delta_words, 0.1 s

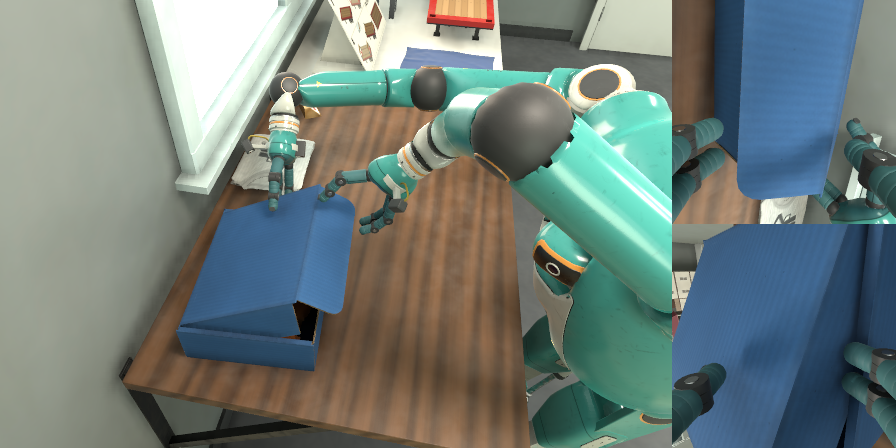R -108 684 710, -7 64 -76, 5 77 64, 82, tips 0 -50 146, 12 49 147, -12 49 147. L 28 632 646, -67 74 3, -74 -67 3, 84, tips 0 51 146, 12 -50 147, -12 -50 147. Base. Camera 825, 1 72 70, 100 -1 0

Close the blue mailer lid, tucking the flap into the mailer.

R right 1 down 5 tipaway 0 open 5t500500500i500502500m500506499 L right 2 up 6 away 4 tipright 1 close 3t500499499i500502499m500502499 B500500500
